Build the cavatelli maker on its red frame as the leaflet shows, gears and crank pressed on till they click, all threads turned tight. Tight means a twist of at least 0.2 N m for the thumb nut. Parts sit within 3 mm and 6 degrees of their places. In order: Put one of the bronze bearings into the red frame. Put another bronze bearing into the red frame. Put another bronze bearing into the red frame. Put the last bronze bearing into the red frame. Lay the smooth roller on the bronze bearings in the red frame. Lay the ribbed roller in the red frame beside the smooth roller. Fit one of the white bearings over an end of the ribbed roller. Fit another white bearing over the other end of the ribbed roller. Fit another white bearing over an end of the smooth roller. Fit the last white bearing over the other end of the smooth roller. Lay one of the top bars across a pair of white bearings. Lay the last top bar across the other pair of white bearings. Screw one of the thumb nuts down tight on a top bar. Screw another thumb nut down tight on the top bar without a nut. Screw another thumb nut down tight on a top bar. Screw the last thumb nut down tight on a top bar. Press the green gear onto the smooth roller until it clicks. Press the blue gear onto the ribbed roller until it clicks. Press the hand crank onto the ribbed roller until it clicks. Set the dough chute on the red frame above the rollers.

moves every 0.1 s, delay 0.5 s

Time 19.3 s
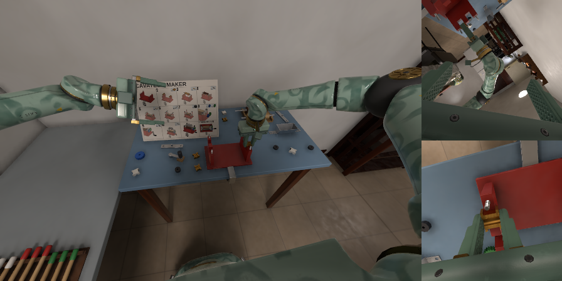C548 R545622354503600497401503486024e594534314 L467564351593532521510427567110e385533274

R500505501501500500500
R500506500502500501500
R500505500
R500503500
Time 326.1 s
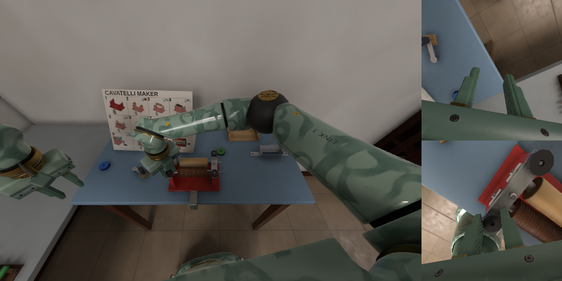C548 R463618317501600503573498568026e534546315 L401599294500600500433500425036e366529232

R504500493499557500500
R504500493499556501500
R503500494499556501500
R502500494500557501500
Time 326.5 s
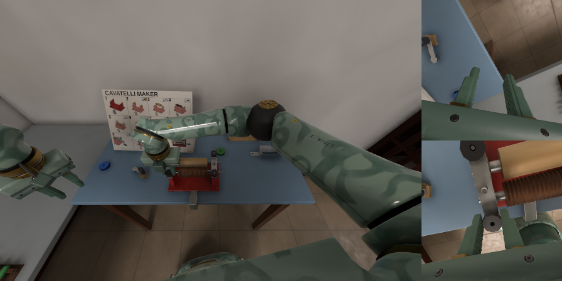C548 R463618317502600503600498491026e535551314 L401600294500600500433500426036e366529232

R502500495500557501500e501511497
R502500496500556501500
R501500496500554501500
R501500497501551501500e499521492
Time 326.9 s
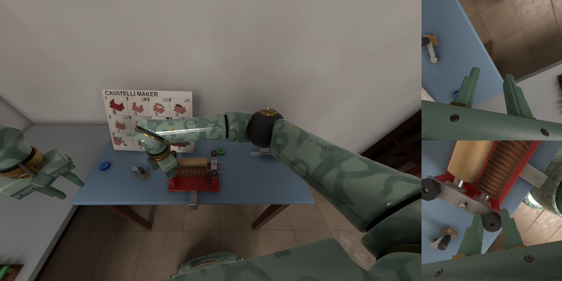C548 R464618317502600502560500420026e536556313 L401600294500600500433500426036e366529232

R502500498501535500500e499523490
R502500499500516500500
hold
hold
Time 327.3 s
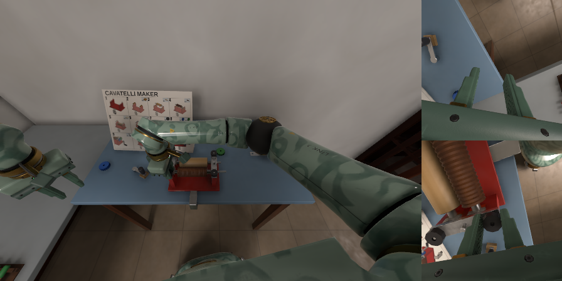C548 R464618317502600501481502402026e536561312 L401599294500600500433500426036e366529233

R501499500500500500500
hold
hold
hold
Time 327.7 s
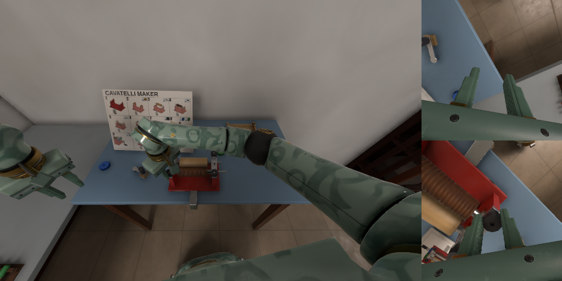C548 R464618316502600501443502418026e535568309 L401599294500600500433500426036e366529233

hold
R501499500500500500500
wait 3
R501500500500475499510
R502500499500452499508
R502500499499443499500e503479510
R500499500499444500500
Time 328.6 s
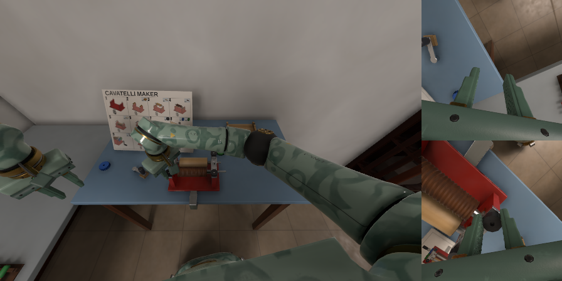C548 R464618316502600501442502418026e535568309 L401599294500600500433500426036e365529233

R500498500499444500500
R500499499499443499500
R500499499499443499500
R499499498499443499500
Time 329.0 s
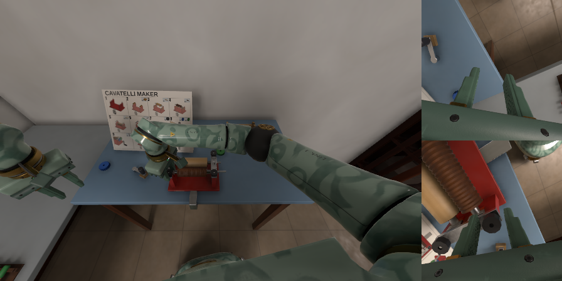C548 R464618316502600502483502401034e535566311 L401599294500600500433500426036e365529233

R500499498499443500500
R500499498499443500500
R501499499499444499500
R500499499500444499500
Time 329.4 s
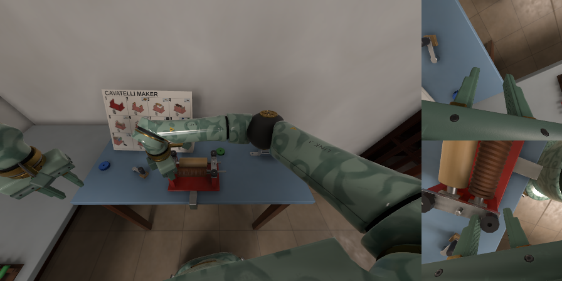C548 R464618316502600501562499422034e536558313 L401599294500600500433500425036e365529233

R500499499499443500500
R501499500499443500500
R501499500499443500500
R500499500500444499500e498494500
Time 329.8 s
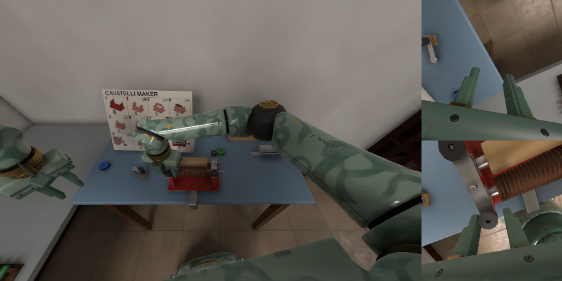C548 R464618316502600501600498494034e535552315 L401599294500600500433500426036e365529233

R500499500500443499500
R500499499499443500500
R500499499499443500500
R500500499499443499500
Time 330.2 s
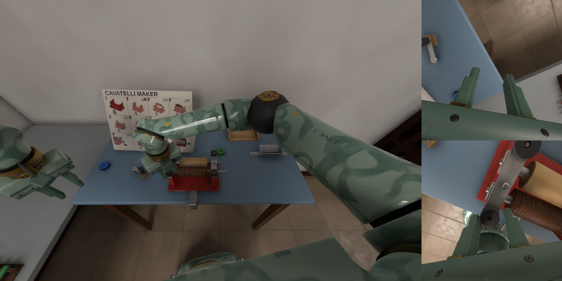C548 R464618316502600501572498570034e534546315 L401599294500600500433500426036e365529233

R500500499500443499500
R499499498499443500500
R500499498499444500500
R501499499499443499500e499496499
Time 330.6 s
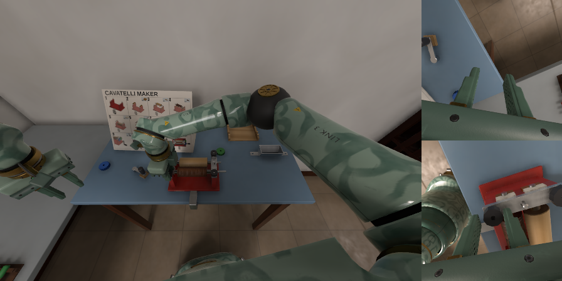C548 R464618316502600501496499600034e533543315 L401599294500600500433500426036e365529233

R501500499499443499500
R500500499499443499500
R500499499500443500500
R500499500500443500500
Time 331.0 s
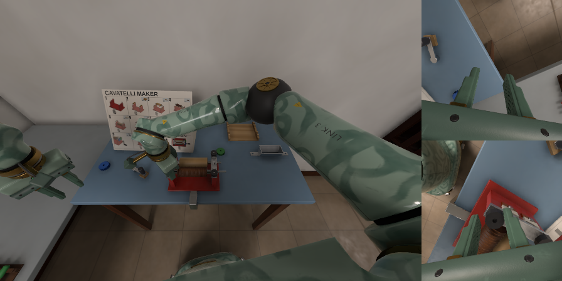C548 R464618316502600501423501564034e532539315 L401599294500600500433500425036e365529233

R501499500499443499500
R500499500500446499500
R500499500500467500500
R500500499500488500500
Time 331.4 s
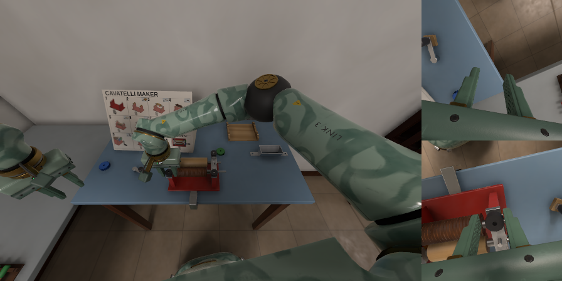C548 R464619316503600501401503486034e531537315 L401599294500600500433500426036e365529233

R501500500500498500500
hold
hold
R500500499500500500466
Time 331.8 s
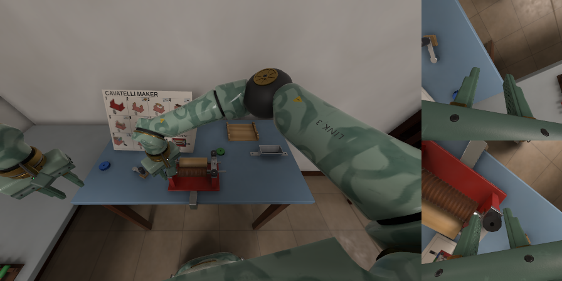C548 R464618316502600501440502420034e530534314 L401599294500600500433500426036e365529233

hold
hold
hold
R500500499500504500500
R500500499500524500500
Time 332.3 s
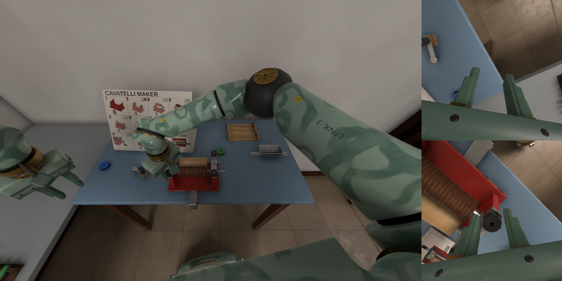C548 R464618316502600501443502418034e530534314 L401599294500600500433500426036e365529233

R500500499500545500500
R500500499500554501500
R501500500501556501500
R502500500501557501500e504508502
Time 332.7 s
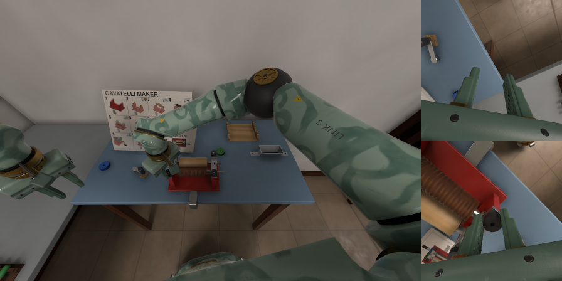C548 R464618316502600501443502418026e530534314 L401599294500600500433500425036e365529233

R502500500500558501500
R503499501500558500500
R504499501500557500500
R505499500501558500500
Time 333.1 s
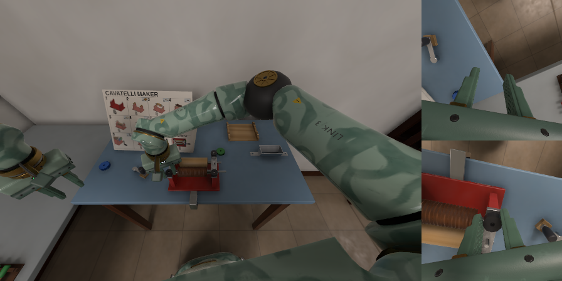C548 R464618316502600501405503468026e530535315 L401599294500600500433500426036e366529233

R506499500501558500500
R507499499501558500500e506510502
R508499499501558500500e506512502
R508500498500558499500
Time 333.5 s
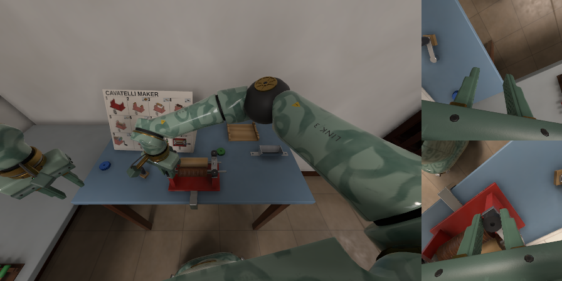C548 R463619316502600501412501548026e531538315 L401600294500600500433500425036e366529233

R508500497500558499500
R509500496499557498500
R509500495499558498500
R508500494499558498500
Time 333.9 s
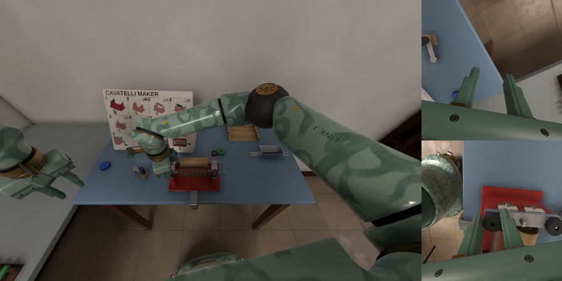C548 R463619316501600501477499597026e533542315 L401600294500600500433500426036e366529233

R508500494499557499500
R507500493499557499500
R507500493498557499500e503515499
R506500493498557500500e503517498
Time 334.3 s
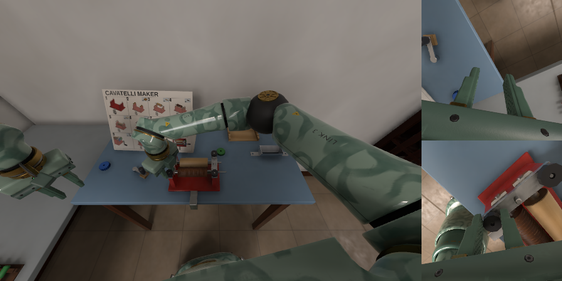C548 R463618317500600502557498582026e534546315 L401600294500600500433500426036e366529232

R505500493498557500500
R504500493499557500500
R504500493499556501500
R503500493499557501500
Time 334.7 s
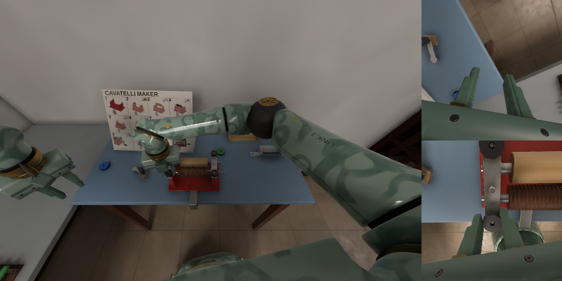C548 R463618317501600503599498512026e535550314 L401600294500600500433500426036e366529232

R502500494500557501500e501510498
R502500495500556501500e501509498
R502500496500557501500
R501500497501556501500
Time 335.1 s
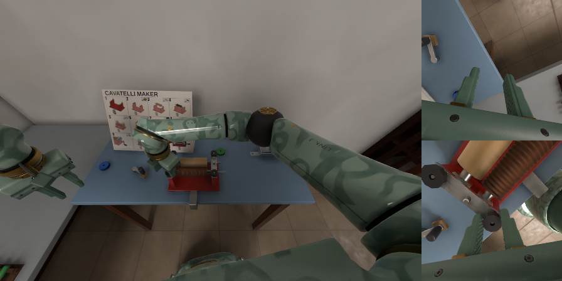C548 R464618317503600502575500434026e535556314 L401599294500600500433500426036e366529232

R501500497501552501500e499523490
R502500498501534500500e499522490
R502500499500514500500
hold
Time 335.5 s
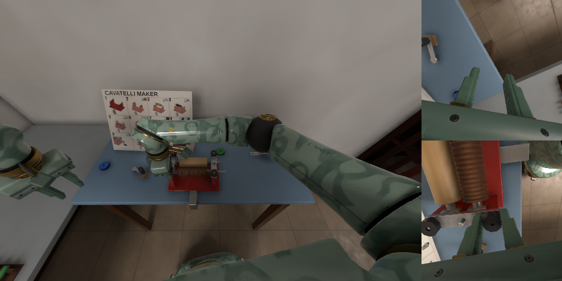C548 R464618317502600501502501400026e536560313 L401599294500600500433500425036e366529233

hold
R501499500500500500500
hold
hold
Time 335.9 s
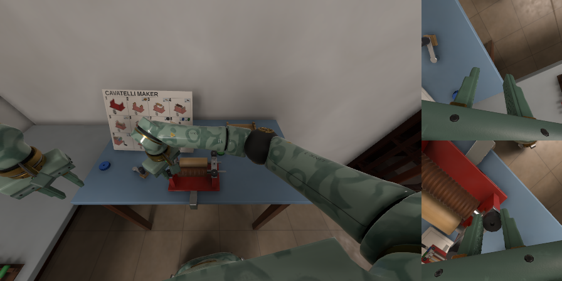C548 R464618316502600501444502417026e536568310 L401599294500600500433500425036e366529233

hold
R501499500500500500500
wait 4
R501500500500476500510
R502500499499452499508
R502500499499443499500e502479510
R500499500499443500500
R500499500499443500500
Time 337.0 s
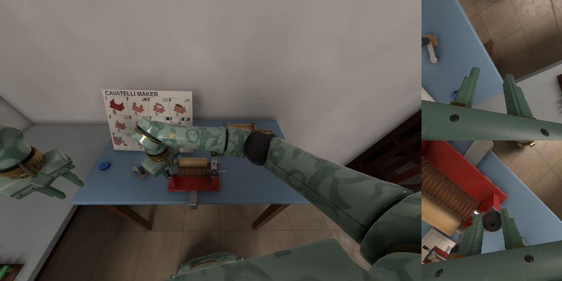C548 R464618316502600501442502418026e535568309 L401599294500600500433500425036e365529233

R500499499499444499500
R500499498500443499500
R499499498499443500500
R500498497499443500500
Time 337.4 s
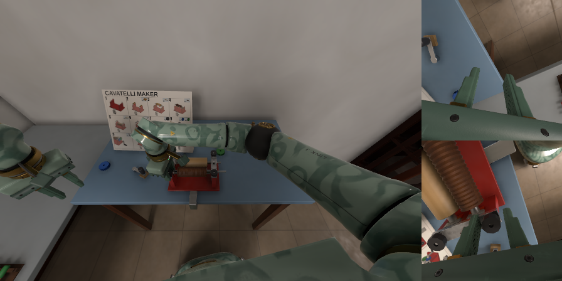C548 R464618316503600501493501400034e536563312 L401599294500600500433500425036e365529233

R500498497499443499500
R500499498499443499500
R500499499499443499500
R501499500499443500500
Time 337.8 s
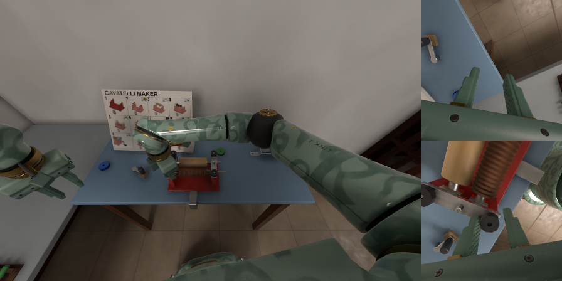C548 R464618316503600502569499428034e535556314 L401599294500600500433500425036e365529232

R501499500499443500500
R500499500499444500500
R500499499500444500500e498494500
R500500499500443499500
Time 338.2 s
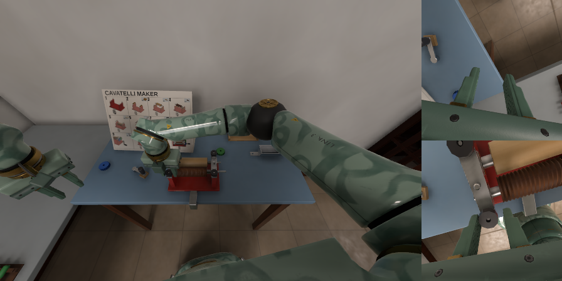C548 R464618316503600501600497504034e534550315 L401599294500600500433500425036e365529233

R500500500499443499500
R500499500499442500500
R500499499499443500500e499494500
R500499499500444499500
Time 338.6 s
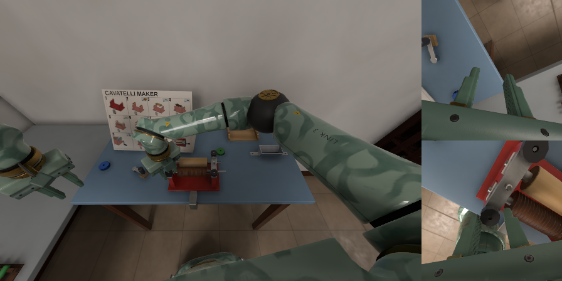C548 R464618316502600501564498577034e534545315 L401599294500600500433500426036e365529233

R499499498499443500500
R500499498499442500500
R501499498499443499500
R501499498500443499500
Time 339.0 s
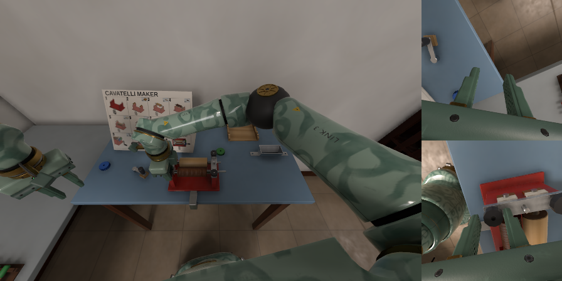C548 R464618316502600501485499599034e533542315 L401599294500600500433500426036e365529233

R501500498499443499500
R501500499499443499500
R500499499499443499500
R500499500500443500500
